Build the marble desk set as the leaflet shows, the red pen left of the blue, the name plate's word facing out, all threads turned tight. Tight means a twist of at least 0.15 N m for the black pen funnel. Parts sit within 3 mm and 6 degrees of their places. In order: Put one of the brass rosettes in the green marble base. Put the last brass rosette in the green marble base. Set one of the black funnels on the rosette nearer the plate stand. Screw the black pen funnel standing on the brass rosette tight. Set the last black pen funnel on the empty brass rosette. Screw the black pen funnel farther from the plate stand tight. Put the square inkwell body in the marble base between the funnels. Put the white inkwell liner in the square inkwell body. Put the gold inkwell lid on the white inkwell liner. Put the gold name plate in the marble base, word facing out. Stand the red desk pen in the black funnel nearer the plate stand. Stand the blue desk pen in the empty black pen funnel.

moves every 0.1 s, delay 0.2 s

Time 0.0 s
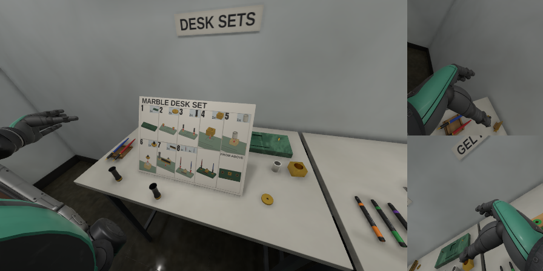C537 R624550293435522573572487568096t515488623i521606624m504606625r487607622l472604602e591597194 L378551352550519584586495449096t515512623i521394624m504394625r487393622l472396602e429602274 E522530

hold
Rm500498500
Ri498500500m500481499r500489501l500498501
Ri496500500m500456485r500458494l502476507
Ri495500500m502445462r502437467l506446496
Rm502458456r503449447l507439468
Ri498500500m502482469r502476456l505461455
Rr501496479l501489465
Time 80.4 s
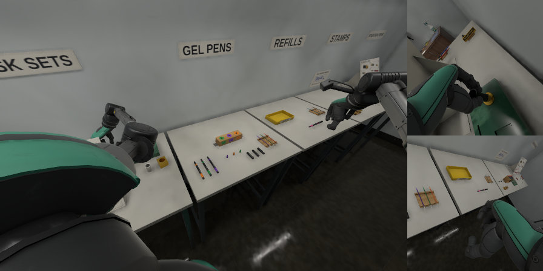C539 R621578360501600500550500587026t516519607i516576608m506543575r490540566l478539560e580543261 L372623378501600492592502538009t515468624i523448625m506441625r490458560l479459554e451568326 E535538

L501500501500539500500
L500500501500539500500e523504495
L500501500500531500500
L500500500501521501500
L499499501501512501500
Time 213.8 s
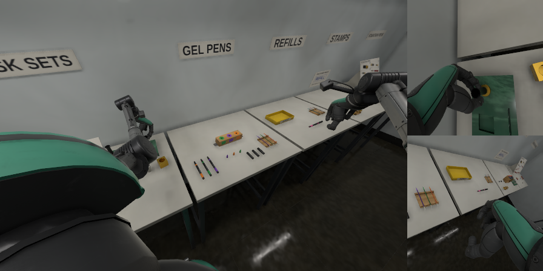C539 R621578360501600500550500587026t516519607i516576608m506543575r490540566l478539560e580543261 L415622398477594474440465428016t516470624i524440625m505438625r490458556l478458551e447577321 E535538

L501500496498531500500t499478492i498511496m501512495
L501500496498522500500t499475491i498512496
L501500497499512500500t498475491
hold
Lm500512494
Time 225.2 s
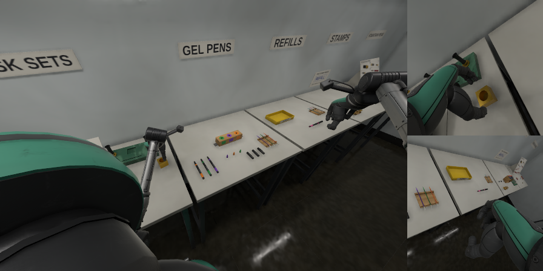C539 R621577360501600500550500587026t516519607i516576608m506543575r490540566l478539560e580543261 L444626368500600500557500418063t515492624i524414626m507414625r490460566l479461559e448609269 E535538

L499518500e481497496
L499515499e482496498
L500509499e489498499
L500503500e497499500
hold
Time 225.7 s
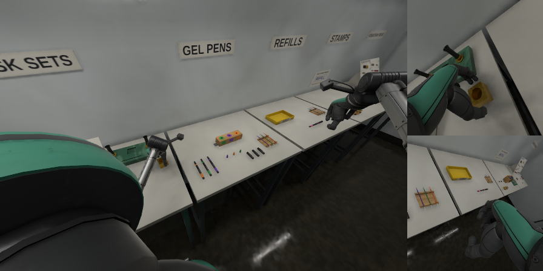C539 R621578360501600500550500587026t516519607i516576608m506543575r490540566l478539560e580543261 L442636368500600500558500418063t515492624i524414626m507414625r490460566l479461559e437608267 E535538

Lt500496500i500502500m500503500
Lt500493500i500504500m500505500
Li500504500m500505500
Lt500495500i500504500m500505500
Lt500496500i500505500m500505500
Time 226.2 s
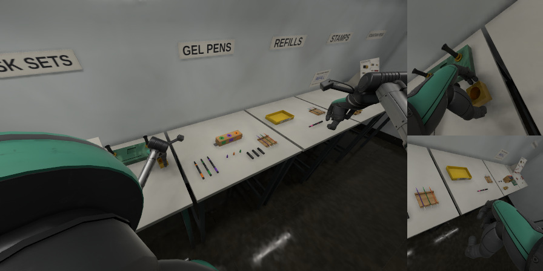C539 R621578360501600500550500587026t516519607i516576608m506543575r490540566l478539560e580543261 L442637368500600500558500418058t515489624i524416626m507417625r490460566l479461559e436608266 E535538

Lt500496500i500505500m500505500
Li500505500m500505500
Lt500497500i500506500m500505500
Lt500497500i500506500m499500500
Lt500501500i500502500m500499500
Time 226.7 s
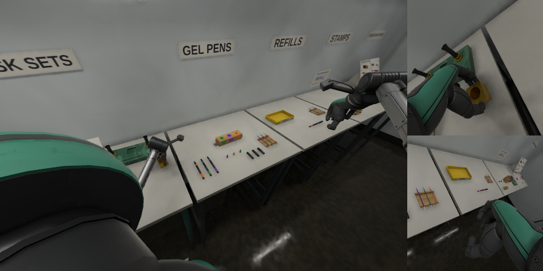C539 R621578360501600500550500587026t516519607i516576608m506543575r490540566l478539560e580543261 L442637368500600500558500418044t515482624i524423626m506424625r490460566l479461559e436608266 E535538

Lt501486498i499506499m500507498r500500499l500500499
Lt503471493i499513497m500515496r500500497l501500497
Lt504460486i498519494m499519493
Li498519495r500500497l501499497
Lt504461486i498521494m499520493r500500497l501500498
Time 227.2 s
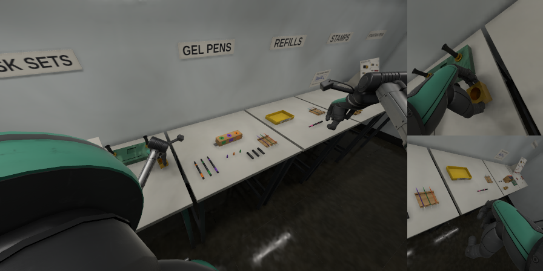C539 R621578360501600500550500587026t516519607i516576608m506543575r490540566l478539560e580543261 L443637368500600500558500418040t515481624i524426626m506426625r490460565l479461558e436608266 E535538

Ll500500498
Lr500500497l500500498
L500498500
L500488500r500499497l500499498
L499476500500499500500
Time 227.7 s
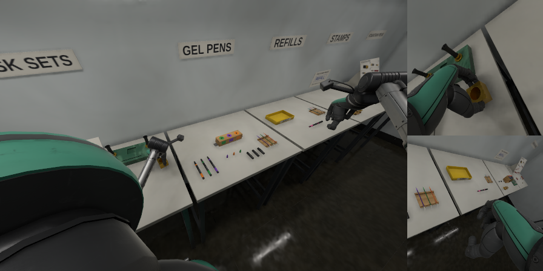C539 R621578360501600500550500587026t516519607i516576608m506543575r490540566l478539560e580543261 L443637368500600500558500418038t515480624i524427625m506427625r490460561l479460554e437608266 E535538

L493472502500494500500
L486474505500489500500r500499498l500499498
L477481509500482500500
L470488512500476501500
L466491513500474501500t503461485r499498499
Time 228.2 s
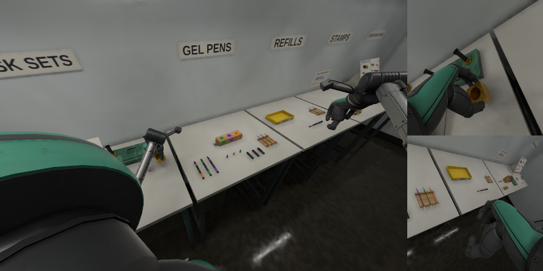C539 R621577360501600500550500587026t516519607i516576608m506543575r490540566l478539560e580543261 L439627369500600500565500424038t515480624i524427625m506427625r490459557l478459552e437607271 E535538

L466492513500474500500e503492529
L466494513500474500500e502490530
L467496513500474501500e503489530
L467499513500473501500e503487530
L466501513500473501500
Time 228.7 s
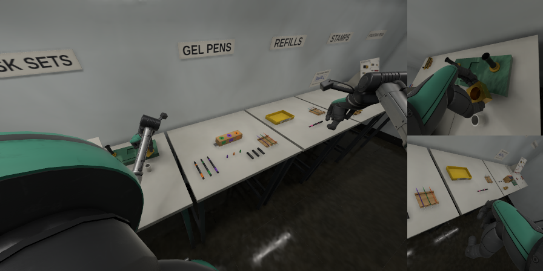C539 R621578360501600500550500587026t516519607i516576608m506543575r490540566l478539560e580543261 L422622376501600500592499462038t515480624i524427625m506426625r490457556l478458551e440604286 E535538

L466503513500474501500
L467505513501474501500
L468506512501475501500
L470506511500477501500
L476504508500482500500
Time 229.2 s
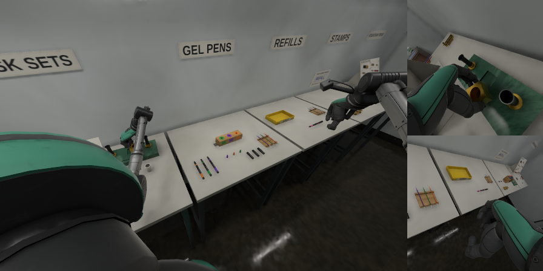C539 R621578360501600500550500587026t516519607i516576608m506543575r490540566l478539560e580543261 L404624383500600500599500511038t515480624i524427625m506426625r490457556l478458551e442595303 E535538

L484503505500487500500
L492501503
L498499501501498501500
hold
hold
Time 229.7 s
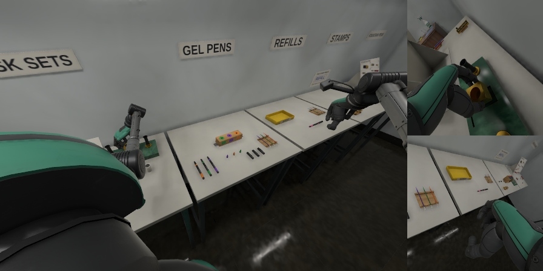C539 R621578360501600500550500587026t516519607i516576608m506543575r490540566l478539560e580543261 L393627387501600499592500540038t515480624i524427625m506426625r490457556l478458551e439583315 E535538

L501500502503501498500
L501502504505501496500
L501504504504500496500
L501504503503500498500
L501502501
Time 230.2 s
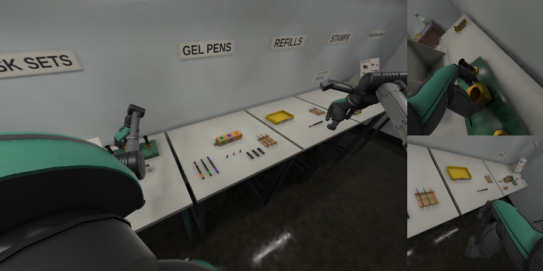C539 R621578360501600500550500587026t516519607i516576608m506543575r490540566l478539560e580543261 L393628388503600504592496540038t515480624i524427625m506426625r490457556l478458551e440584314 E535538

hold
hold
L500499500500500499500
L500500500
L499501499
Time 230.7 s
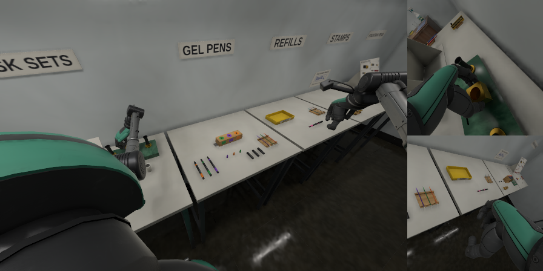C539 R621578360501600500550500587026t516519607i516576608m506543575r490540566l478539560e580543261 L393629389505600507591493540038t515480624i524427625m506426625r490457556l478458551e440584314 E535538

L499503498
L500503498
L500503498
L500502498
L500501498500499500500
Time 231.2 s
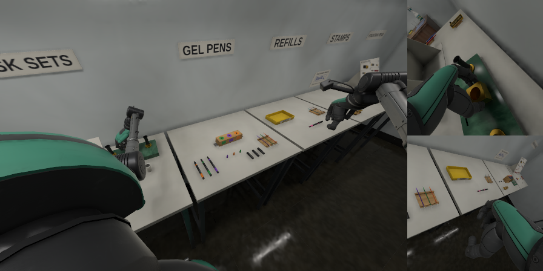C539 R621578360501600500550500587026t516519607i516576608m506543575r490540566l478539560e580543261 L393631389505600507591492540038t515480624i524427625m506426625r490457556l478458551e440584314 E535538

L499501497
L499501497
L499501497
L499501498498500501500
L500501498497500501500
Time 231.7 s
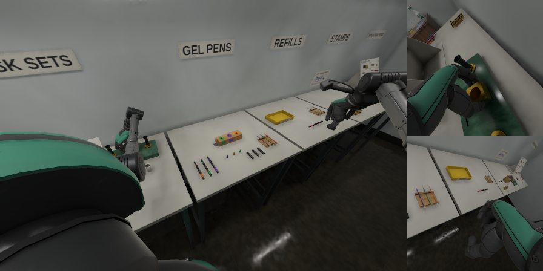C539 R621578360501600500550500587026t516519607i516576608m506543575r490540566l478539560e580543261 L393631388505600507591492541038t515480624i524427625m506427625r490457556l478458551e439585313 E535538

L500501498497500501500
L500502498497500502500
L500503499497500502500
L500503499497500502500
L500504499497500502500
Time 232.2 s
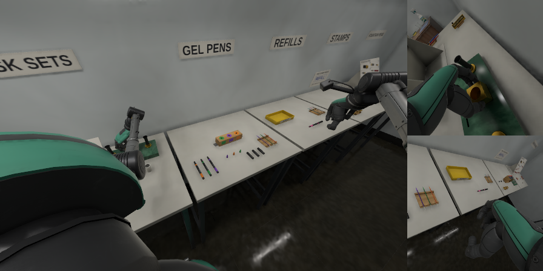C539 R621578360501600500550500587026t516519607i516576608m506543575r490540566l478539560e580543261 L393632388504600503591495541038t516480624i524427625m506427625r490457556l478458551e439584314 E535538

L500505500
L501506501
hold
L500502501
hold
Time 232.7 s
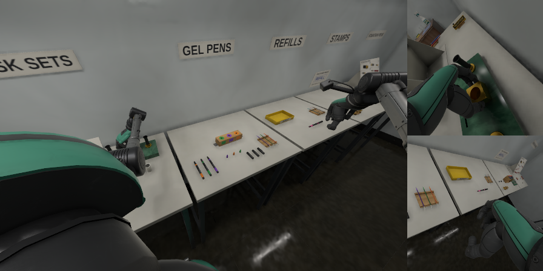C539 R621578360501600500550500587026t516519607i516576608m506543575r490540566l478539560e580543261 L393633389503600500591498541038t515480624i524427625m506427625r490457556l478458551e439581316 E535538

hold
hold
hold
L500501501t501479495i499511498m500510497
Lt501500500i500501500m500501500
Lt500501500i500499500m500499500
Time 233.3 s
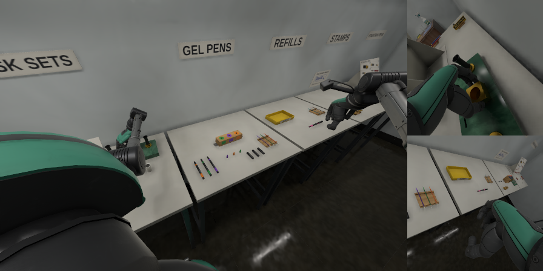C539 R621578360501600500550500587026t516519607i516576608m506543575r490540566l478539560e580543261 L393633389502600500591498541038t515480624i524427625m506427625r490457556l478458551e439581317 E535538

Lt500501500i500498500m500499500
Lt500501500i500498500m500498500
Lt500502500i500498500m500498500
Lt500508500i500492500m500492500r500501504l500501503
Lt500507500m500492500
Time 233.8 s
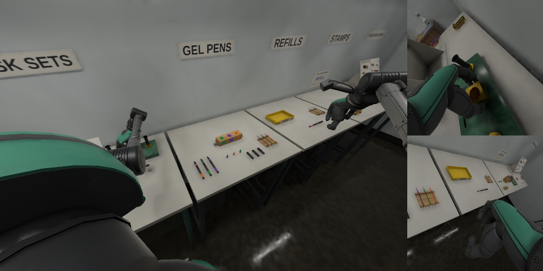C539 R621578360501600500550500587026t516519607i516576608m506543575r490540566l478539560e580543261 L393634389502600500591498541044t515483624i524424625m506424625r490457556l478458551e440581317 E535538

Li500495500m500495500r500502507l501502506
Lt500501500i499500500m500499500
L500495500m500501500r500499503l500500503
L500487500i500501500r500500502l500500502
L500478499r500500502
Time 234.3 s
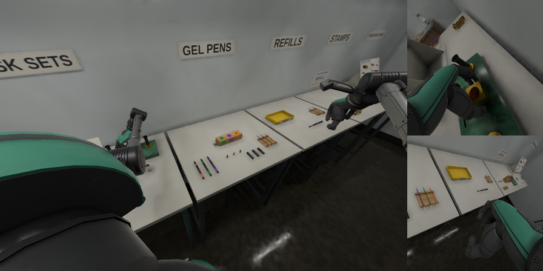C539 R621578360501600500550500587026t516519607i516576608m506543575r490540566l478539560e580543261 L393633389502600500591498541058t515490624i524417626m506417625r490459563l479461557e440581317 E535538

L499473499
L499474500l501500501
L500478500r500501501
L500485500
hold
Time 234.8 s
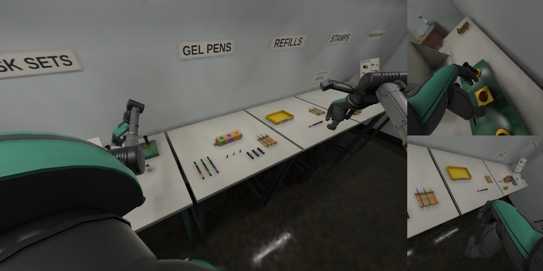C539 R621578360501600500550500587026t516519607i516576608m506543575r490540566l478539560e580543261 L393621389502600500591498541057t515489624i524418626m506417625r490459565l479461559e439580317 E535538

hold
hold
Li499499500m500501500
Lt500505501i498493501m499512496
Lt500513501i495485501m499530480
Lt500519499i494483499m500535461
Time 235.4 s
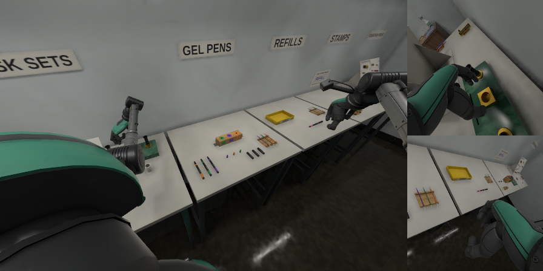C539 R621578360501600500550500587026t516519607i516576608m506543575r490540566l478539560e580543261 L393619389502600500591498541057t515489624i523417626m506418625r490460566l479461559e439580317 E535538

Lt501517498i494485497m501524457
Li496491497m501510471
Lt500505499
Lm500501495
hold
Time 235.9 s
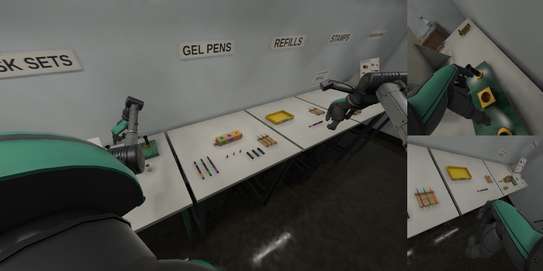C539 R621578360501600500550500587026t516519607i516576608m506543575r490540566l478539560e580543261 L393619389502600500591498541071t515511623i516395624m506456577r490460566l479461559e439580317 E535538

hold
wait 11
L501488497504502505500t500498501i500509502
L504475495508503511500t500492501i500515502
L507466492512504516500t500488501i500517501
L510463489515505518500t500486501i500513500
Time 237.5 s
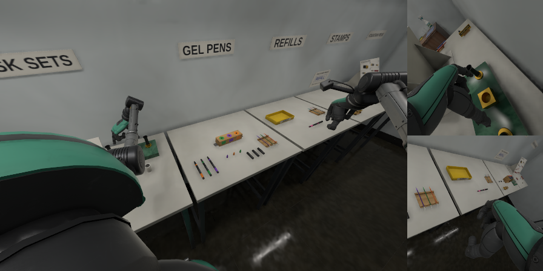C539 R621578360501600500550500587026t516519607i516576608m506543575r490540566l478539560e580543261 L393617389499600502592500540071t515512623i515396624m506457574r490460566l479461559e439582316 E535538

L517469483518507517500i500512500e510534463
L524480476519509515500i500506500
L532497468519512511500t500498498i500505500
L537511462519513506500t500493499i500504500e503532426
L535521459517511501500t500490500e488520423
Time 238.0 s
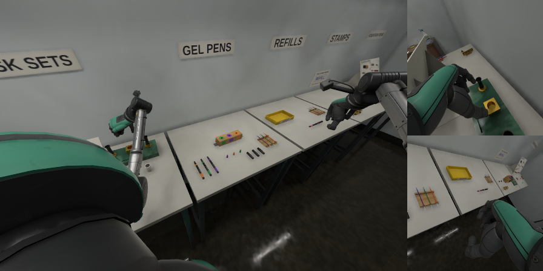C539 R621578360501600500550500587026t516519607i516576608m506543575r490540566l478539560e580543261 L399600382472590533593517532043t515496625i515419625m506457574r490460566l479461559e443599297 E535538

L532528460513510498500t500497500i500504500e470506428
L529534461510508495500t500486499i501516498m500500498r500500498l500500499e459494435
L527537462508507493500t500497500i499500500m500500501r500500501l500500501e457485444
L524536464507506492500t500497500m500500501r500500501l500500501e461480452
L522532467506506492500i499492501r500500501e470479461
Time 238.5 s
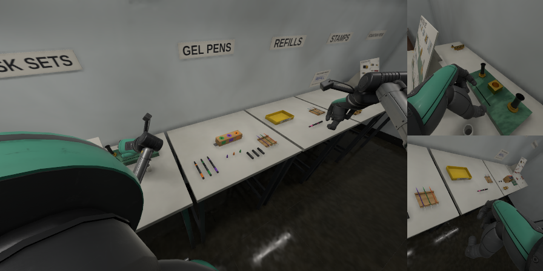C539 R621577360500600500550500587026t516519607i516576608m506543575r490540566l478539560e580543261 L417611363479576562598513518030t515487624i516427625m506457574r490460566l479461559e433607259 E535538

L517525474505505494500e478482473
L512517483503503496500e488488483
L506509491
L502503497500501499500
hold
